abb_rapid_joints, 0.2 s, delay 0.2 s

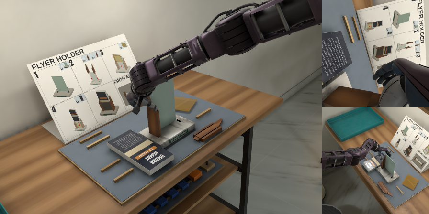R joints 60 30 -85 44 27 -59 47, 607 -360 138, -20 -50 -84, 95 -30 -5, 56, tips 7 3 103, 18 71 106, 3 72 105, -11 72 103, -23 74 92. Torso joints 866. Base. Camera 204 427 634, 35 -80 -49, -93 -36 -8
MoveAbsJ [59.9,29.5,-84.8,44.0,26.6,-58.8,47.2], vmax, fine, tool0;
g_MoveTo 56.5;
Set_thumb [6.6,2.6,103.5];
Set_index [17.6,71.2,105.6];
Set_middle [3.3,72.1,105.2];
Set_ring [-10.5,72.1,102.5];
Set_little [-23.2,73.8,92.0];
Set_torso [866.0];
Set_base [0.0,0.0,0.0];

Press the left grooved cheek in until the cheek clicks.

MoveAbsJ [58.8,25.2,-84.6,35.6,26.4,-54.4,46.4], vmax, fine, tool0;
g_MoveTo 42.3;
Set_thumb [17.3,11.4,104.9];
Set_middle [3.2,72.7,105.3];
Set_ring [-10.5,72.7,102.5];
Set_little [-23.1,74.3,92.0];
Set_base [0.1,-0.1,0.0];
